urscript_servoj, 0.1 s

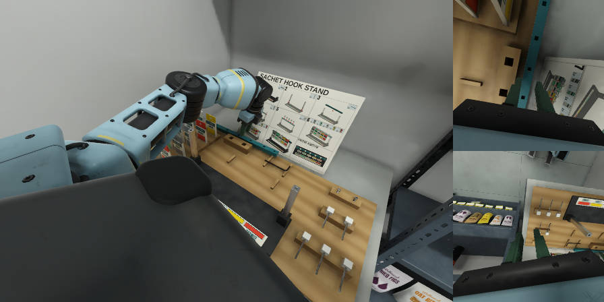R joints 126 30 -82 113 -79 93 -126, 413 -75 1144, 15 9 -98, -52 85 0, 22. L joints 110 42 -111 45 91 -79 -74, 601 525 930, -4 23 -97, 98 20 1, 29. Torso joints 464. Base. Head 51 41. Camera 128 65 1390, 47 58 -66, 78 -63 0
servoj([2.1931, 0.5243, -1.4387, 1.9795, -1.3721, 1.6192, -2.2074]) # right
rq_move(203) # right
servoj([1.9216, 0.7364, -1.9338, 0.7938, 1.5919, -1.3834, -1.2987]) # left
rq_move(189) # left
set_torso([0.464])
set_base([0.000, 0.000, 0.0000])
set_head([0.8951, 0.7234])

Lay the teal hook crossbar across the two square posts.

servoj([1.9137, 0.7398, -1.9322, 0.7985, 1.5889, -1.3754, -1.2942]) # left
set_base([0.000, 0.000, 0.0003])
set_head([0.8937, 0.7236])
